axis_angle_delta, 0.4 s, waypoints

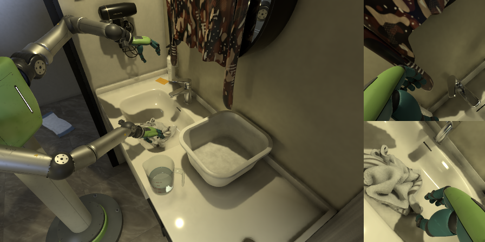R 536 249 788, 9 2 -100, 57 82 7, 45, tips 22 46 122, 21 106 124, 4 106 125, -13 107 122, -28 104 102. L 513 512 1169, 24 24 -94, -81 -48 -33, 68, tips 15 -6 125, 21 -88 126, 4 -88 125, -12 -89 122, -27 -89 109. Camera 827 -497 1653, -12 73 -67, 99 14 -2

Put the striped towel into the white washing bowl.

right position: 0.4 0.5 -6.2; gripper: 4.5; thumb: 0.0 0.0 0.0; index: 0.0 0.0 0.0; ring: 0.0 0.0 0.0
left position: 0.0 0.0 0.0; gripper: 6.8; thumb: 0.0 0.1 0.0; index: 0.0 0.0 0.0; ring: 0.0 0.0 0.0; little: 0.0 -0.2 0.0
